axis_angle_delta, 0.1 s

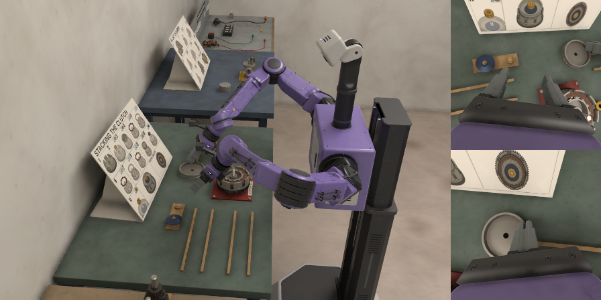R 601 -130 31, 60 14 -79, 24 -97 0, 3. L 526 131 108, 56 -22 -80, -35 -94 1, 70. Base. Camera 332 1481 1065, 7 -85 -52, -100 -8 1

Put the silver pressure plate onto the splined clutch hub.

right position: 0.0 0.0 -0.1; rotation: 0.39 0.55 0.74 0.1; gripper: 0.0
left position: 4.5 5.1 -1.8; rotation: 0.03 -0.11 0.99 7.5
base: 0.0 0.0 0.0
